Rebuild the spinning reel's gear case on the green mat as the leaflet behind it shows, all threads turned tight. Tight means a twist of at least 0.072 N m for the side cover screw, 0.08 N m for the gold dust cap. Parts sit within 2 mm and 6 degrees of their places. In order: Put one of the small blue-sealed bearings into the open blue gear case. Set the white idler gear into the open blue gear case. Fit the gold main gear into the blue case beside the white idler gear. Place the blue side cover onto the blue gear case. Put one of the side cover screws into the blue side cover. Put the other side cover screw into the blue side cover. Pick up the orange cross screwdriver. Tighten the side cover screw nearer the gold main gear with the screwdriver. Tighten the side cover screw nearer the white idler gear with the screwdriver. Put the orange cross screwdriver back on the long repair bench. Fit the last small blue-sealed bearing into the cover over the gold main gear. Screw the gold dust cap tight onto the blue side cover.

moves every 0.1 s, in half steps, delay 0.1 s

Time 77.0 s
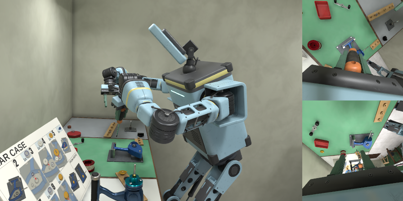C511 R453578581516583447596500529048e486550670 L472577528484591538563480575032e519559445

R482504560e527492528 L521494527487412464500
R490502536 L521496529490408469500
R495500515500502502500 L522496531493408473500
L522500531493408475500e478462538
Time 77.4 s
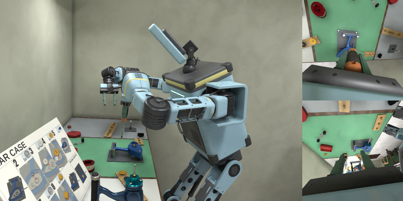C511 R449578592516583447596500529048e492549677 L477577534490597520496479598032e511551455

L520498531492406479500e482452536
L519496529491406481500e483460542
L522498531491408485500e487452541
L519500527490414488500e490454536
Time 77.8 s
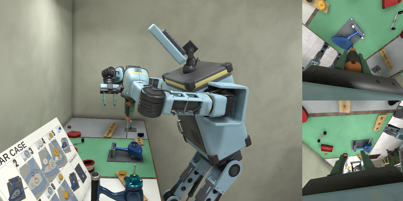C511 R449579592515583447596501528048e493549677 L482576541495600509431491572032e507542464

L516500524490424492500e492462536
L513506518493442493500e497464527
L510512512495464495500e499474516
L505514505498480498500e499494506
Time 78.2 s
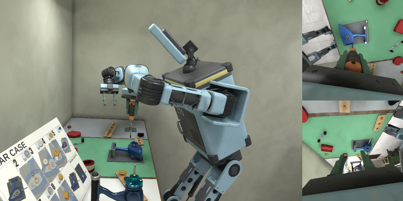C511 R449579592515583447596501528048e493549677 L485577545500600500404500529032e505533471

Le500500500
hold
hold
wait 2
L500514500
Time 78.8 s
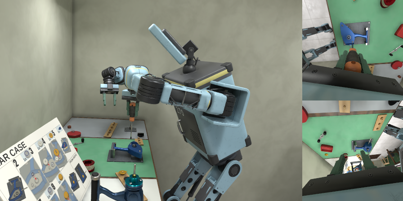C511 R449579592515583447596501528048e493549677 L486579546500600500403500524032e505532472

L500528500
L500528500
L500520500
L500514500
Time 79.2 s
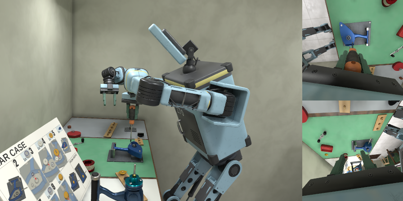C511 R449579592515583447596501528048e493549677 L486583546500600500403500524032e505534472

L500510500500508500500
L500506500500548500500
L500506500500592500500
L498506500500610500500
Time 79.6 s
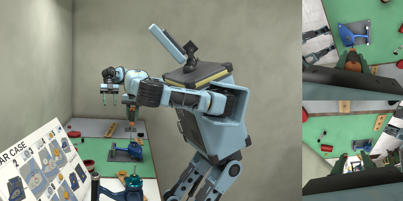C511 R449579592515583447596501528048e493549677 L486585546500600500408500539032e505536472

L498506500500614500500
L498504502500616500500
L500504502500616500500
L500504502500616500500
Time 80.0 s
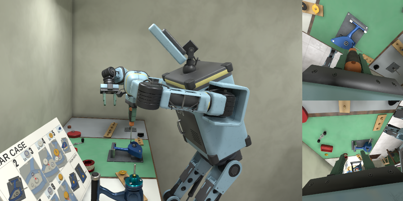C511 R449579592515583447596501528048e493549677 L485585546499600500458500591032e505538472

L500504500502616500500
L500504500502616498500
L500506502500616500500
L500506502500616500500
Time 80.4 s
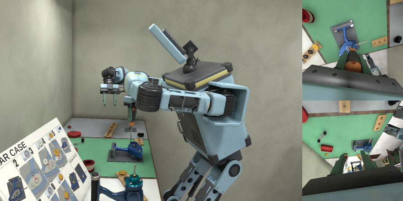C511 R449579592515583447596501528048e493549677 L485585546499600501553500585032e504540472

L500506502500616500500
L500506500500616500500
L500506500500616500500
L500506500500616500500
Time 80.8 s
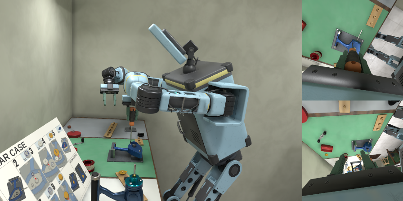C511 R449579592515583447596501528048e493549677 L485585547500600501599500514032e504542472

L500506500500616500500
L502506500500614500500
L502506500500616500500
L500506500500616500500
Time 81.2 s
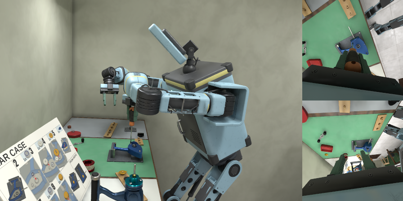C511 R449579592515583447596501528048e493549677 L486585546500600501574500433032e504543472

L500506500500614498500
L500506500500616500500
L500506500500616500500
L500506500500616500500
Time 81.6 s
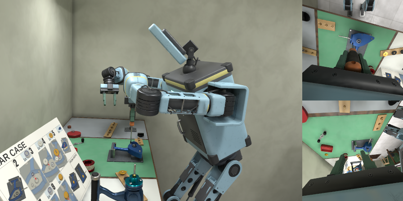C511 R449579592515583447596501528048e493549677 L486585546501600500497500400032e504544472

L500506500500608500500
L500506500500568500500
hold
hold
